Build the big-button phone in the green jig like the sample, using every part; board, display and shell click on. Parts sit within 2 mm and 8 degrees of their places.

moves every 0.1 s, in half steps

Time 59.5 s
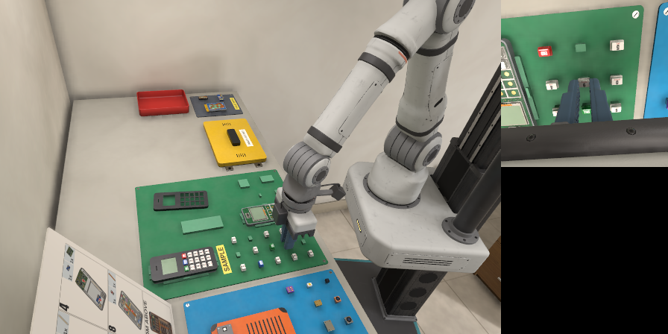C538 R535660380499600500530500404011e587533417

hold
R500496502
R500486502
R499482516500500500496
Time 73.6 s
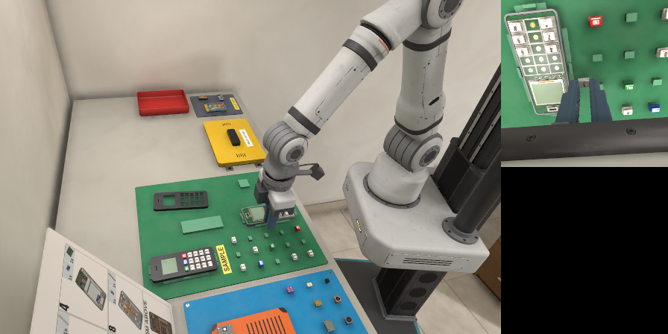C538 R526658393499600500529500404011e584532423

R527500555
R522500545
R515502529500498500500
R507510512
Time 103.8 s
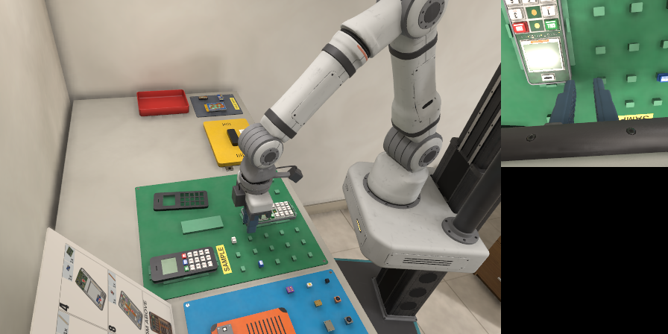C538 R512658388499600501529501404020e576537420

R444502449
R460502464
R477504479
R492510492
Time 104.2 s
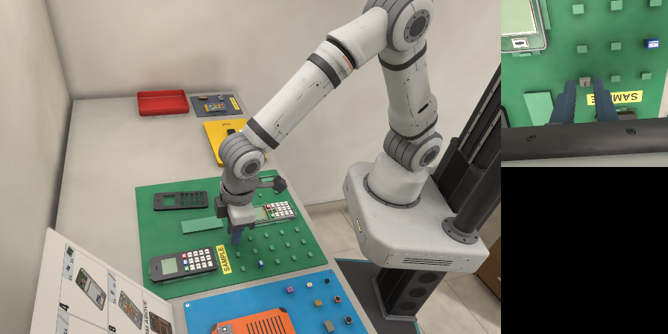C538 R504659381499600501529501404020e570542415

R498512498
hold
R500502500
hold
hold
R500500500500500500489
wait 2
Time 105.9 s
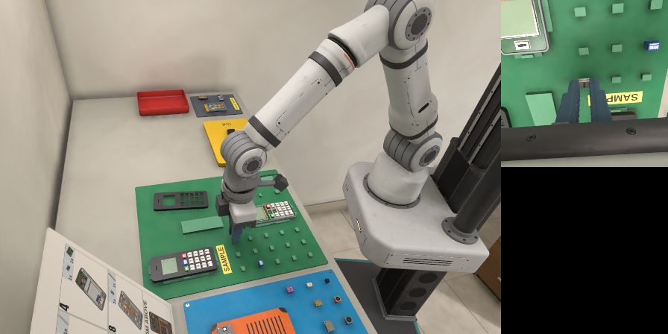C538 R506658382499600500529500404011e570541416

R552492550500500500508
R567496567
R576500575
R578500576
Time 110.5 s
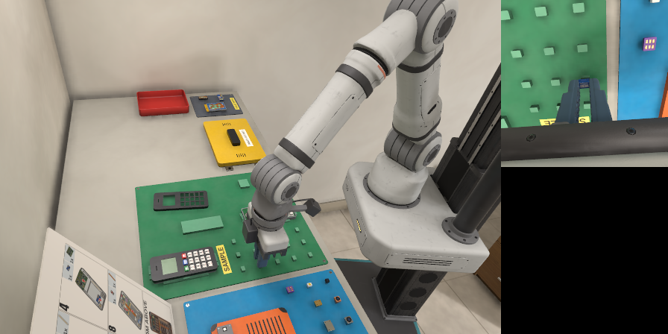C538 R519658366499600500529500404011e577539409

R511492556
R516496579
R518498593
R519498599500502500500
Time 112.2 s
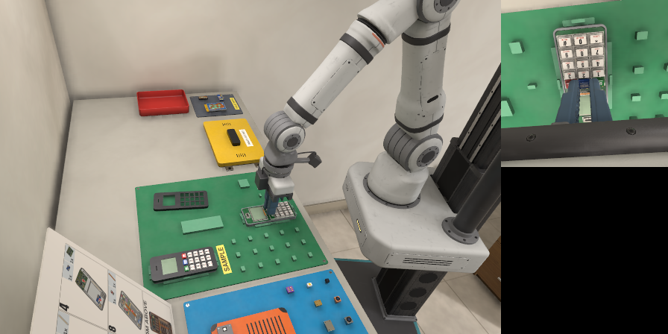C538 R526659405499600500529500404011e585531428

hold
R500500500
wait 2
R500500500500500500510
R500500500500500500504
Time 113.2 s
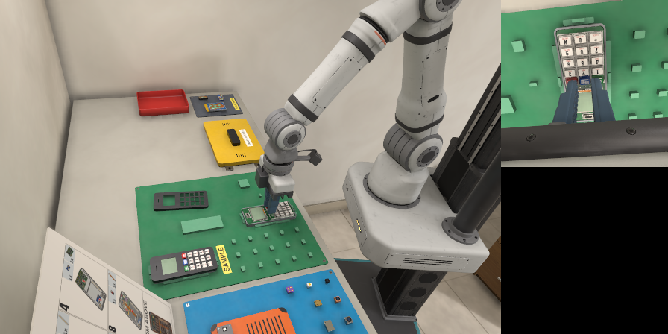C538 R526657405499600500529500404016e587531428

R500490502500500500540
R500494504500500500540
R502496504500500500540
R502496502500498500532
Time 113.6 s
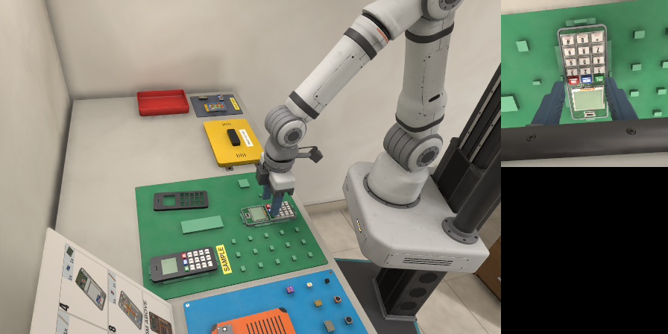C538 R526656405499600500529500404051e588530429

R500496502
R500498502500500500500
R500498500
hold
hold
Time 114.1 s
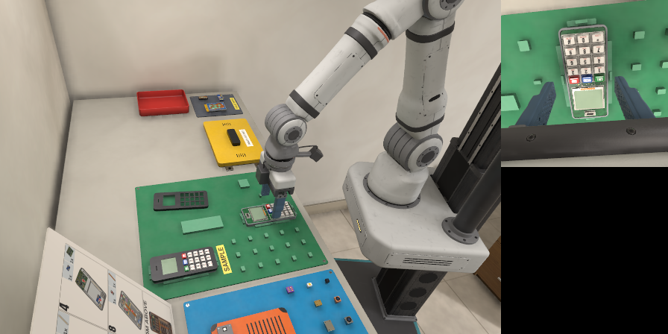C538 R526655405499600500529500404070e588530429

R488500503
R474502503500502500500
R450504506500504500500
R430504509500504500500
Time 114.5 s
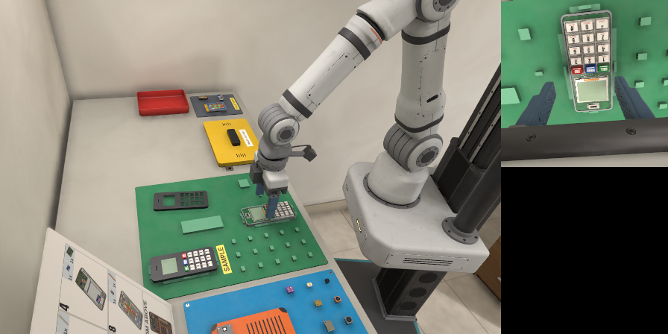C538 R521656406499600500528500404070e584531429

R410504510500506500500
R400506511500508500500
R394506513500508500500
R394506513500506500500
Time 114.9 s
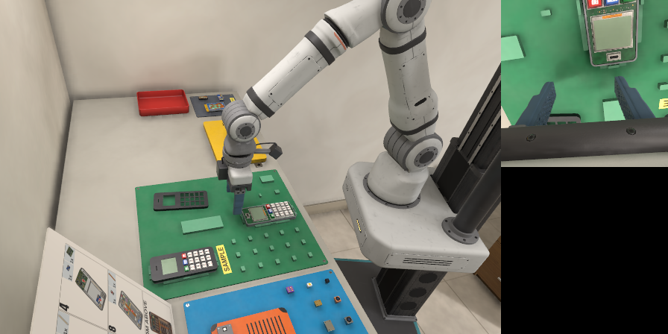C538 R501657408499600500523500403070e570538428

R394506513500506502500
R396506511500506502500
R404504510500506502500
R418504510500506502500
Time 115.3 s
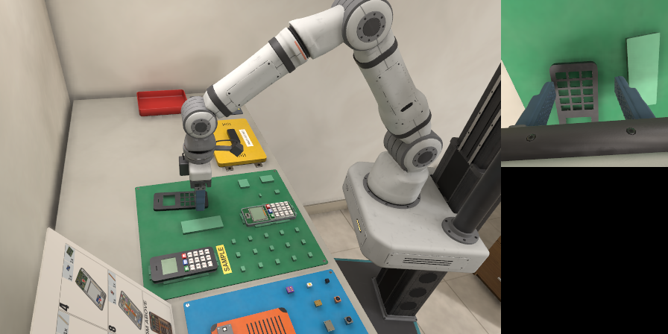C538 R479658411499600500519500402070e556548428

R442502509
R466502504500502500500
R484508501
R494514500
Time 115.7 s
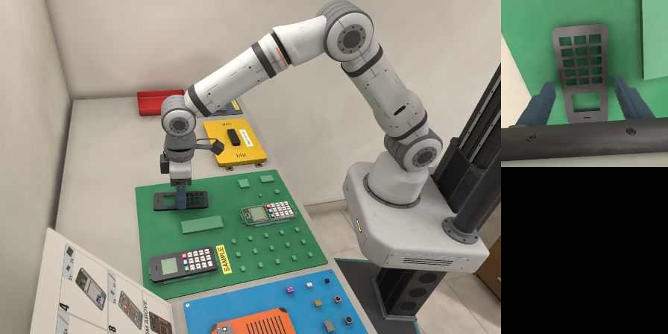C538 R470659412499600500517500401070e550553428

hold
R502502500
hold
hold
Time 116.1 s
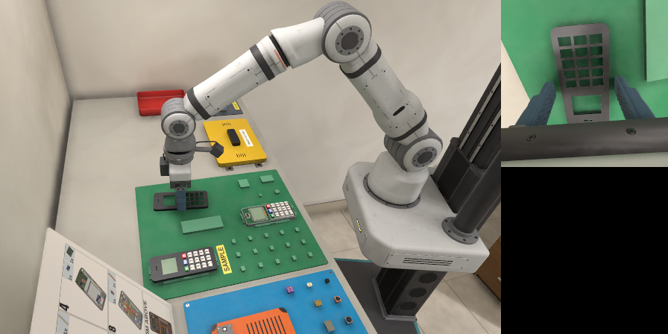C538 R470661412499600500517500401070e550554428

R500506500
R500512500
R500512500
hold
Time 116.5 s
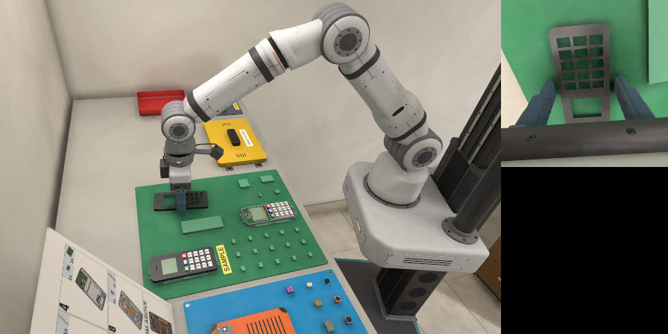C538 R470662412499600500517500401070e549555427

hold
R500498500500500500486
hold
hold
hold
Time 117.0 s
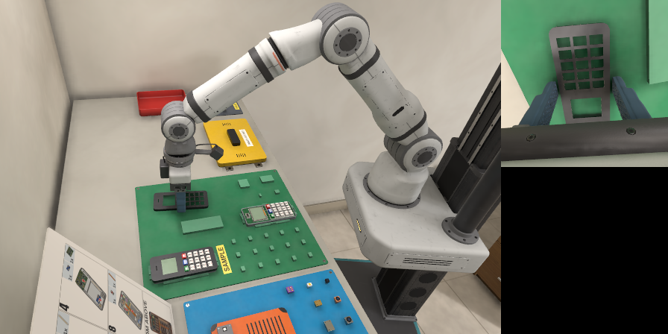C538 R470662412499600500517500401060e549555427

hold
hold
R500498500
R502484500
R504472500
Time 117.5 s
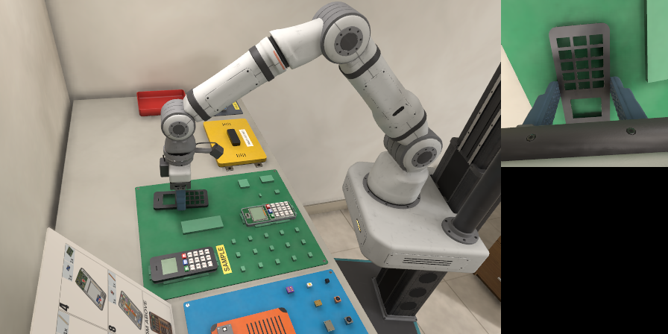C538 R470660412499600500517500401059e549554428

R518474499
R534484496500498500500
R558494493500496500500
R576496488500494500500
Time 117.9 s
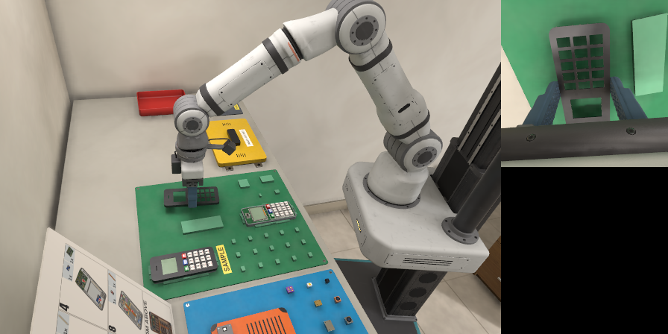C538 R479658411499600500519500402059e555549428

R592498488500494500500
R600498487500494498500
R604500487500494498500
R603500485500494500500
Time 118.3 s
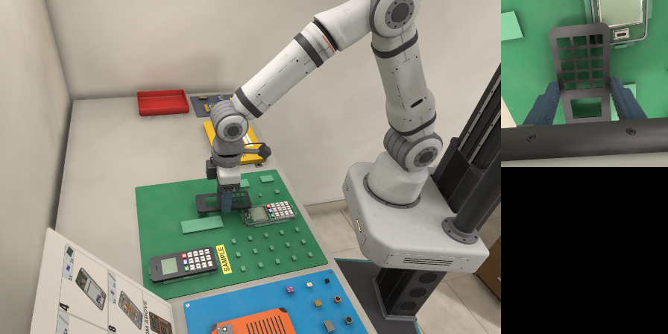C538 R500658408499600500523500403059e568540427

R602500487500494500500
R600498487500494498500
R590498488500494498500
R578500490500494500500
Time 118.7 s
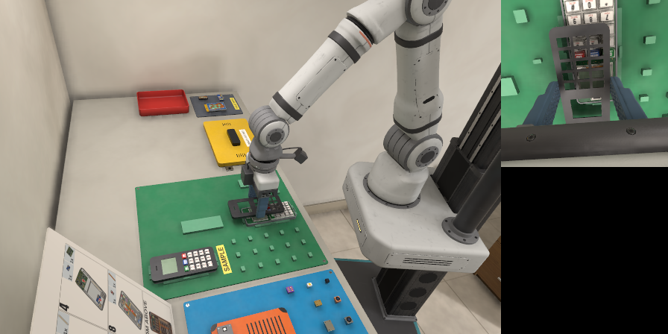C538 R520657405498600500527500404059e581533428

R556500493
R534500496500498498500
R516506497
R504512498
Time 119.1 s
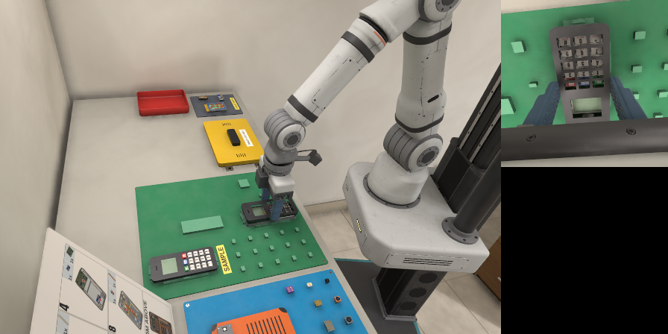C538 R526658405499600500529500404059e586531428

R500510500
hold
R500500500
hold
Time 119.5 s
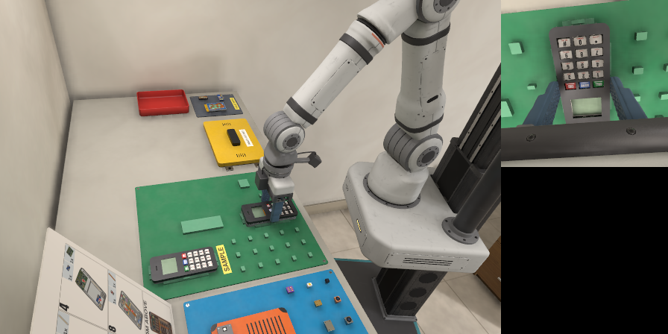C538 R526659405499600500529500404059e585531428

hold
hold
R498500500
R498504500
R500506500
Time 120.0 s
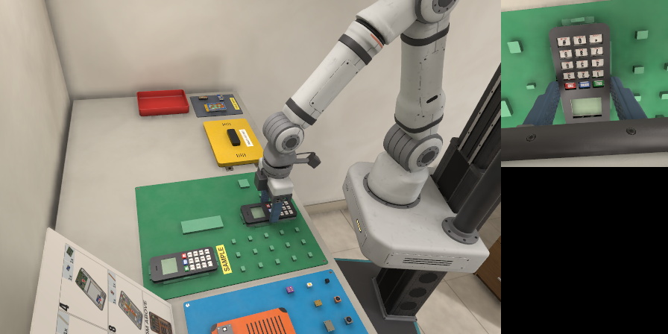C538 R526660405499600500529500404059e585531427

hold
R500502500
hold
hold
R500502500500500502510
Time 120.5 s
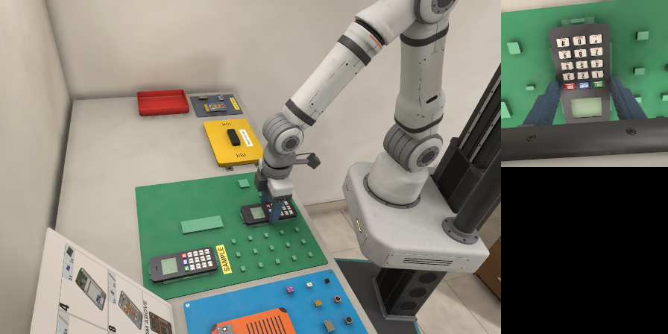C538 R526660405500600500529500404059e584532427

R500502500500500502506
hold
R500500500498500500500
hold
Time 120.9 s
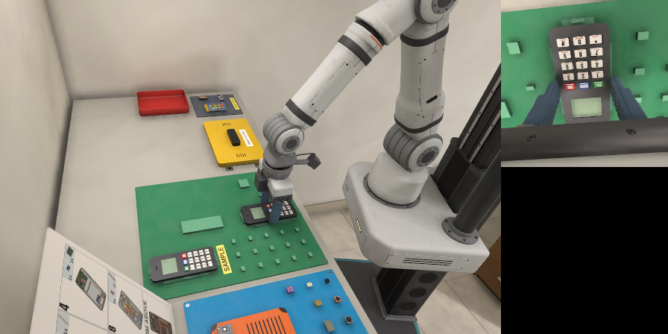C538 R526660405499600500529500404060e584532427

hold
hold
hold
R500496500
R500490500
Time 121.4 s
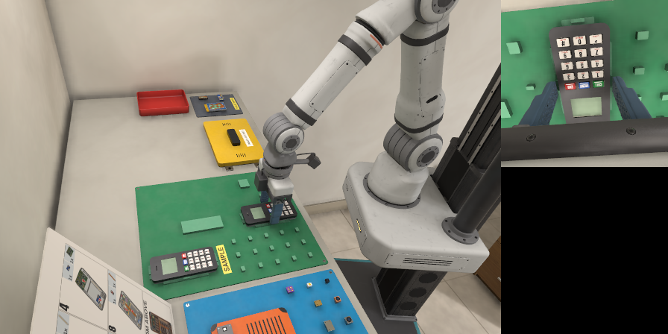C538 R526660405499600500529500404065e585531427

R500488500
hold
hold
R500500500500500500484
hold
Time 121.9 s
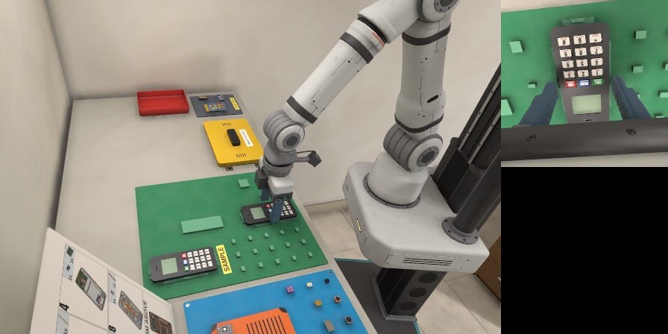C538 R526659405499600500529500404065e586531428

hold
hold
hold
hold
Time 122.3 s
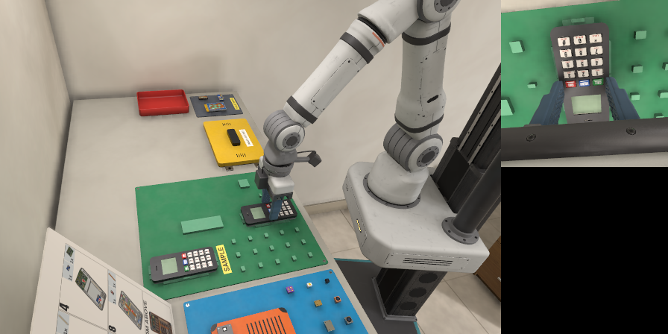C538 R526659405499600500529500404049e586531428

hold
R500504500
R500510500
R500514500
R502516500
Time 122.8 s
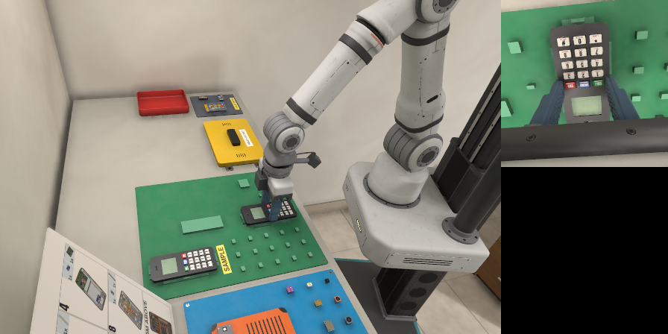C538 R526659405499600500529500404049e585531428

R502522500
R502528500
hold
hold
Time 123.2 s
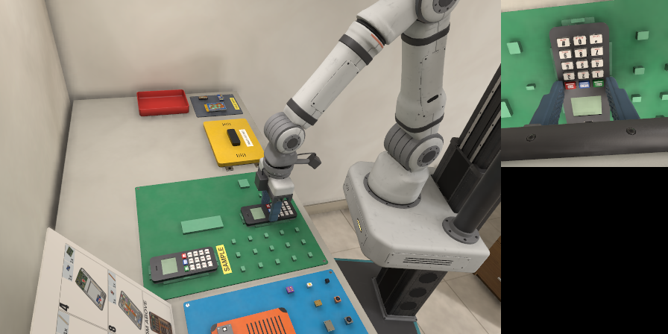C538 R526660405498600500529500404049e584531427

hold
R500502500
R500478500
R504458502
R508446504500500502540
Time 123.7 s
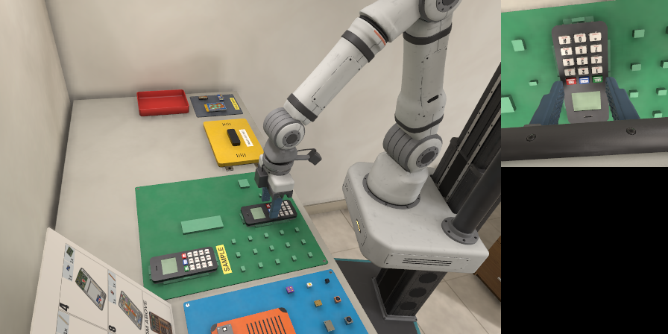C538 R526656405499600500529500404049e588530429

R508442502500500500540
R510436502500500500540
R512434503500500500540
R512440503500500500533
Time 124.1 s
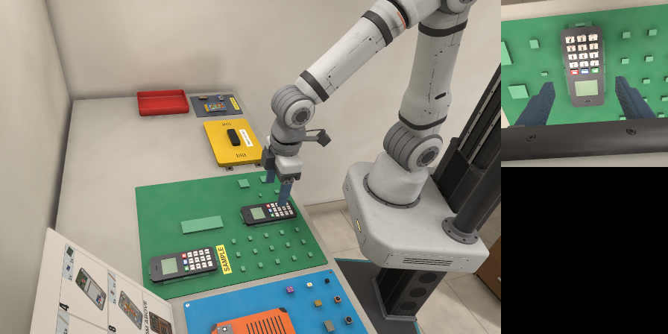C538 R528643405498600500529500404076e598527433

R508456502
R504470502
R502486502
hold
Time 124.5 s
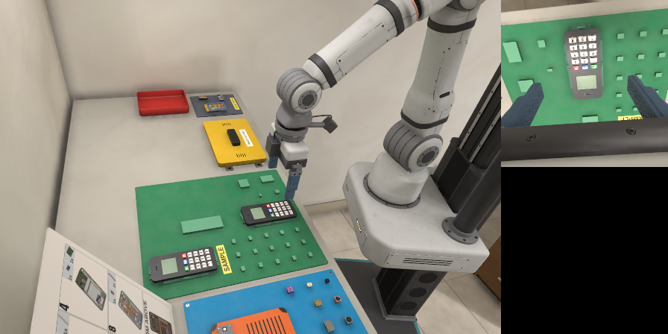C538 R530636406499600500529500404100e603526434

hold
hold
R502500500
hold
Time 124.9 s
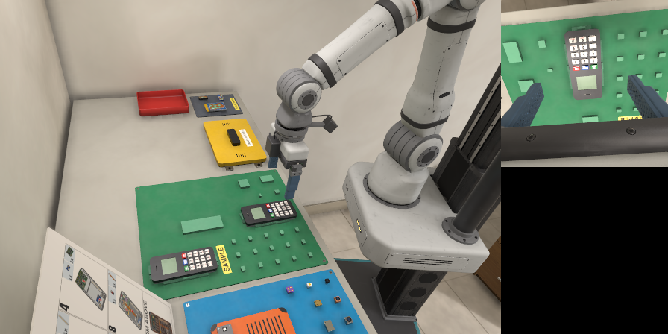C538 R530636406499600500529500404100e603526434

hold
hold
hold
hold
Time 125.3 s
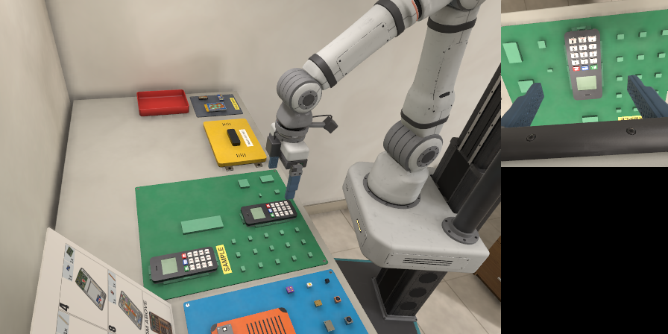C538 R530636406499600500529500404100e603526434

done
